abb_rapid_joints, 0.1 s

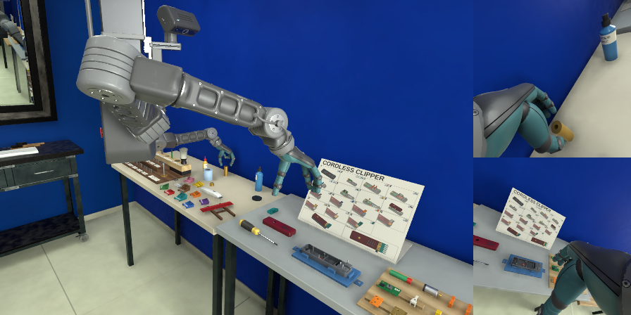R joints 38 126 -49 124 106 -34 8, 392 -509 1217, 0 0 -100, 100 0 0, 96, tips 15 -12 123, 21 106 124, 4 106 125, -13 107 122. L joints 18 39 1 72 52 -60 -25, 584 514 943, -1 -1 -100, -99 16 1, 45, tips 15 -17 124, 24 -77 125, 6 -77 125, -10 -40 66. Torso joints 497. Base. Camera -50 -1126 1534, 38 88 -30, 92 -39 3
T_ROB_R: MoveAbsJ [37.5,126.0,-49.3,123.9,105.7,-33.7,8.3], vmax, fine, tool0;
T_ROB_R: g_MoveTo 96.0;
T_ROB_R: Set_thumb [14.9,-12.0,123.1];
T_ROB_R: Set_index [21.1,105.7,124.2];
T_ROB_R: Set_middle [3.9,106.3,125.3];
T_ROB_R: Set_ring [-12.5,106.7,121.6];
T_ROB_L: MoveAbsJ [17.7,39.5,0.7,71.5,52.1,-60.0,-24.8], vmax, fine, tool0;
T_ROB_L: g_MoveTo 44.7;
T_ROB_L: Set_thumb [15.0,-17.0,124.1];
T_ROB_L: Set_index [23.8,-76.7,125.5];
T_ROB_L: Set_middle [6.2,-76.7,125.2];
T_ROB_L: Set_ring [-10.0,-40.5,66.3];
Set_torso [497.4];
Set_base [0.0,0.0,0.0];

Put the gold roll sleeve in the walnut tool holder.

T_ROB_L: MoveAbsJ [17.7,38.6,0.2,69.4,51.8,-57.9,-26.4], vmax, fine, tool0;
T_ROB_L: Set_thumb [14.4,-17.0,124.0];
T_ROB_L: Set_index [23.7,-76.6,126.0];
T_ROB_L: Set_middle [6.3,-77.2,124.9];
T_ROB_L: Set_ring [-10.0,-40.5,66.4];
Set_base [0.1,-0.2,0.0];
